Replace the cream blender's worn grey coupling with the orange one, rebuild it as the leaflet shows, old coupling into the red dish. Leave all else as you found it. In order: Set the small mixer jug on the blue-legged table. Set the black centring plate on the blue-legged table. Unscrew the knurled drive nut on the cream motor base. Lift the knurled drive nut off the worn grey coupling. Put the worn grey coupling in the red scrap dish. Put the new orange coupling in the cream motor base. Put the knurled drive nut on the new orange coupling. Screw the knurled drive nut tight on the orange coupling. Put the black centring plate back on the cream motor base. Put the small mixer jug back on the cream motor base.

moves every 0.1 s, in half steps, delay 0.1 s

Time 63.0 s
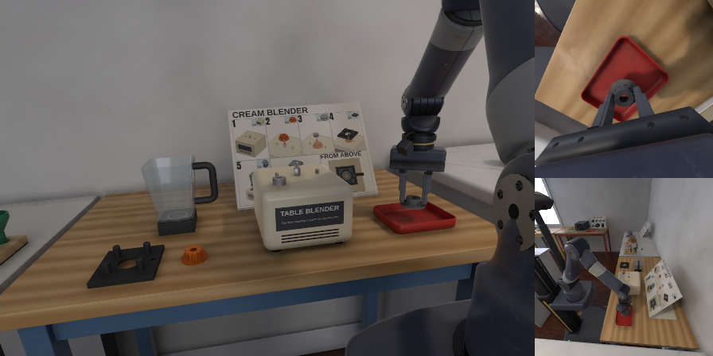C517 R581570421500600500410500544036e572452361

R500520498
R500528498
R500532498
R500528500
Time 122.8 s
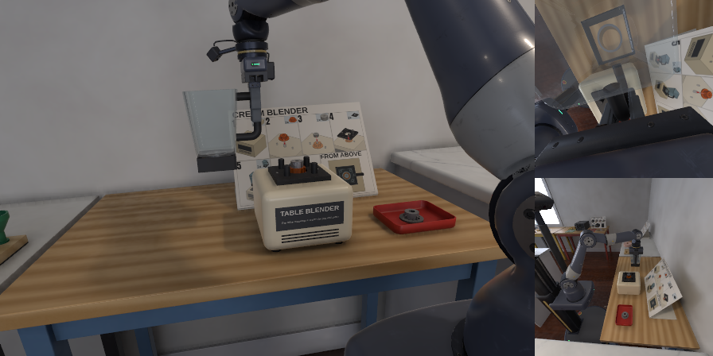C517 R495515427500600500486500599018e538451353

R598452479
R600466479
R602476480500498502500
R604480480
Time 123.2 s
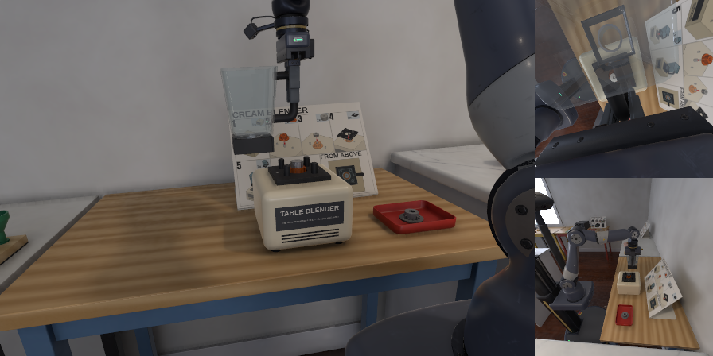C517 R517507423500600500485500599018e550443344

R598486479
R579502484
R555518490
R529526494
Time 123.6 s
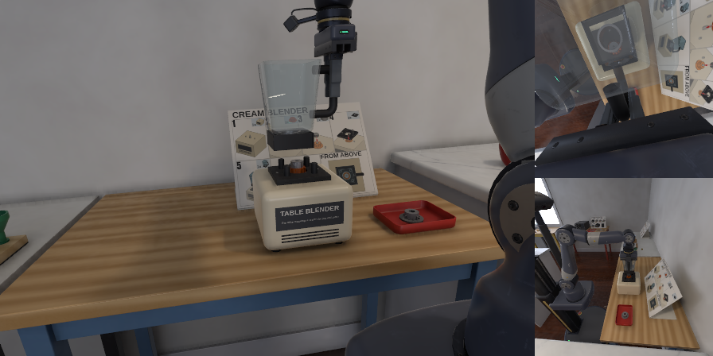C517 R535508420500600500485500599018e556440338

R508524497
R502512498
hold
hold
